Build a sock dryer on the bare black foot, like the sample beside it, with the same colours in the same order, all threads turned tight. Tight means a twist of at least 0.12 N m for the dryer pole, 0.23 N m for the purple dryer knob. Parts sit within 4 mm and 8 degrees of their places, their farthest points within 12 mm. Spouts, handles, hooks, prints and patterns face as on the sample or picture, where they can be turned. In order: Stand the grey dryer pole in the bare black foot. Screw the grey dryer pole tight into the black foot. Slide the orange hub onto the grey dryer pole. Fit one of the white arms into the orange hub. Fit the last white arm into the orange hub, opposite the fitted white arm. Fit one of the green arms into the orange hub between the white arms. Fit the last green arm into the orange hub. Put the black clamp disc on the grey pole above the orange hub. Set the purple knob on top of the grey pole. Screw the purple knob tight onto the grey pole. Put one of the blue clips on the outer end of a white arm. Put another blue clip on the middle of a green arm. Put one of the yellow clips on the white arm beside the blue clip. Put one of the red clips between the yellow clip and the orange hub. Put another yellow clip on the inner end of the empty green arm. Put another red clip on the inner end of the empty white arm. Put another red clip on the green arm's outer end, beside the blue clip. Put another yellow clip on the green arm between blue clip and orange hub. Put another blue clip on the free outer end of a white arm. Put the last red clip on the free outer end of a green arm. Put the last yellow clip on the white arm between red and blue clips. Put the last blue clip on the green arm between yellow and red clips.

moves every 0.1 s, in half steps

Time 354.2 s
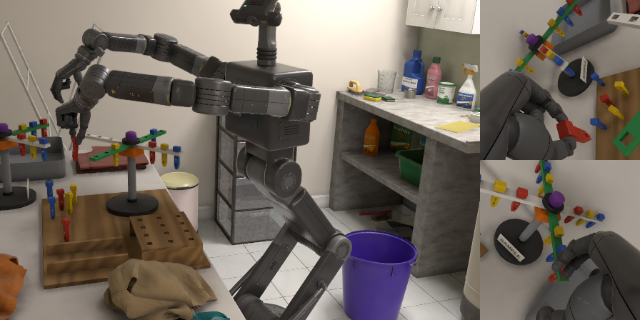C517 R356604738500600500415500448044t515518624i524576626m506576625r490540566l478539560e430566808 L388611645488599504571512431008t515470624i517440625m506455563r490457556l478458551e486573615

L531466631496490491500e502434521
L534468633498482491500t503483495e500426531
L537470632500476492500
L537472630502472490500
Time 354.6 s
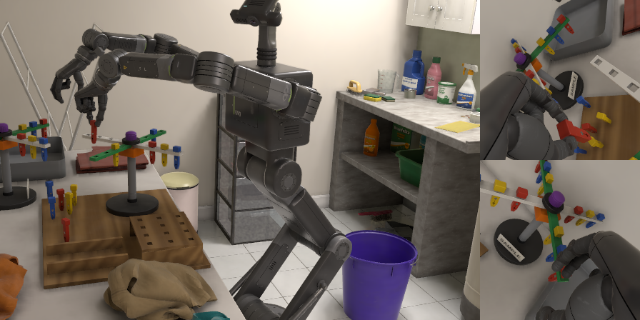C517 R356604738500600500415500448044t515518624i524576626m506576625r490540566l478539560e430566808 L394606669493600501579506438008t516470624i517440625m506455563r490457556l478458551e487558620

L534474623502470490500
L533480611500472490500
L526498583499478494500e489468555
L515520548501486496500e485506523
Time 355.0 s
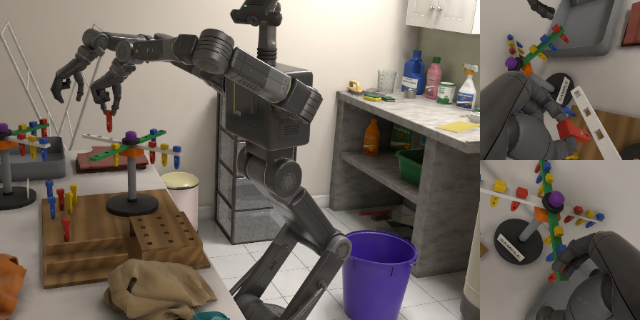C517 R356604738500600500415500448044t515518624i524576626m506576625r490540566l478539560e430565808 L400603691499600500589501454008t516470624i517440625m506455563r490457556l478458551e485546633

L508528520e485522505
Le492516498
L502502498
hold
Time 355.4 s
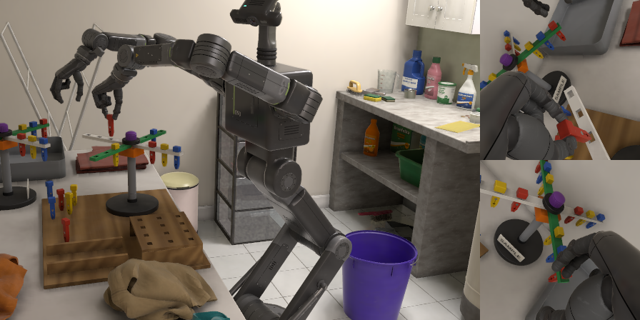C517 R356604737500600500415500448044t515518624i524576626m506576625r490540566l478539560e430565807 L401607693500600501590501456008t516470624i517440625m506455563r490457556l478458551e484549633

hold
L502502502498496502500
L500508502496492501500e494504511
L500518502e491514506
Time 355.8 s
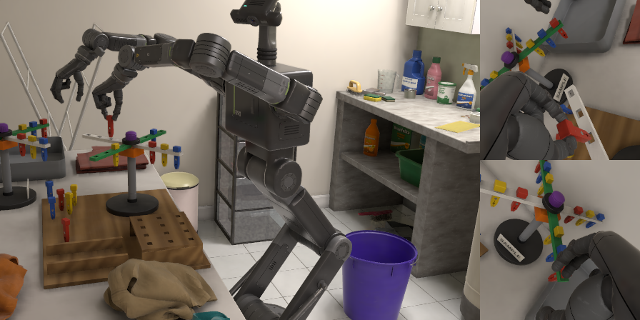C517 R356604738500600500415500448044t515518624i524576626m506576625r490540566l478539560e430565808 L400608694499600499591500459008t516470624i517440625m506455563r490457556l478458551e483549634

L502526500e488524498
L502530500e489528494
L504538499e486540489
L504550499500500502500e484550487
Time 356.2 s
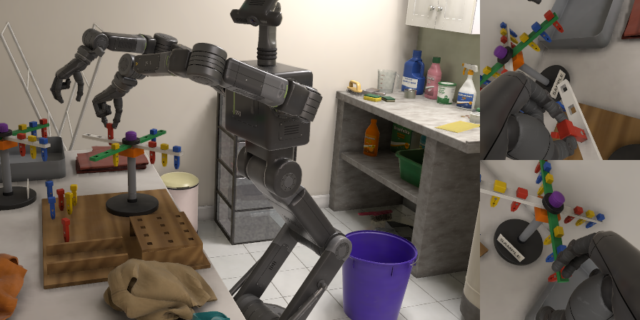C517 R356604738500600500415500448044t515518624i524576626m506576625r490540566l478539560e430565807 L400616694499600499591500460008t516470624i517440625m506455563r490457556l478458551e481555632

L504556501e485560485
L504538501e487546491
L504514501e495522497
Le497502504
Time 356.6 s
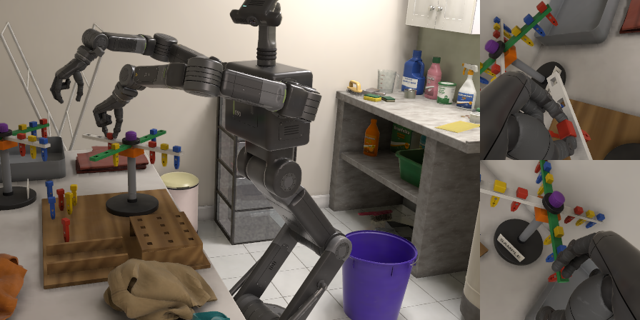C517 R356604737500600500415500448044t515518624i524576626m506576625r490540566l478539560e430566808 L400623694499600499591501460008t516470624i517440625m506455563r490457556l478458551e479563630

L504498499
hold
hold
hold
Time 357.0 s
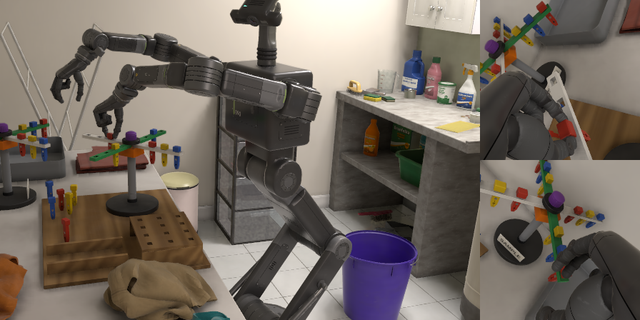C517 R356604738500600500415500448044t515518624i524576626m506576625r490540566l478539560e430565808 L400623694499600499591501460008t516470624i517440625m506455563r490457556l478458551e479563630

hold
hold
Lt501491498i500508498
Lt500501500i500501500
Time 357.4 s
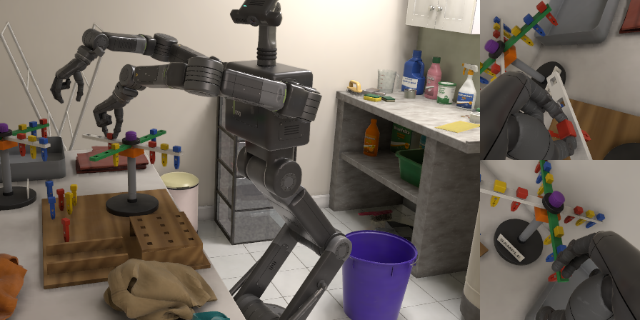C517 R356604738500600500415500448044t515518624i524576626m506576625r490540566l478539560e430565808 L400623694499600499591501460009t516471624i516439626m506455563r490457556l478458551e479563630

Li500499500e496514499
Lt500502500i500499500
L503498496t500502500i500498500
Lt500502500i500498500
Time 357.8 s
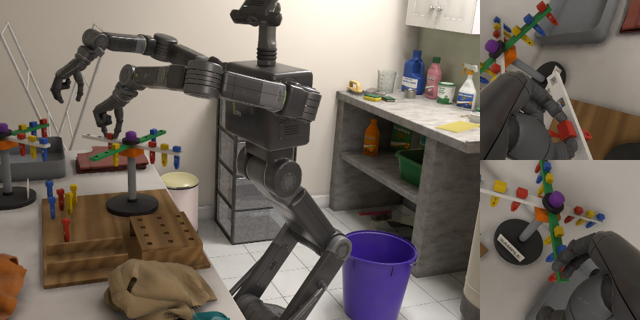C517 R356604738500600500415500448044t515518624i524576626m506576625r490540566l478539560e430566808 L400623694499600499591501460013t516473624i516437626m506455563r490457556l478458551e479565629

Lt500506500i500493500m500501504r500502504l501502502
Lt499504500i499493499m500501506r500501504l501503503
Lt499502500m500500507r500502507l500501505
Lm500500506l500500504
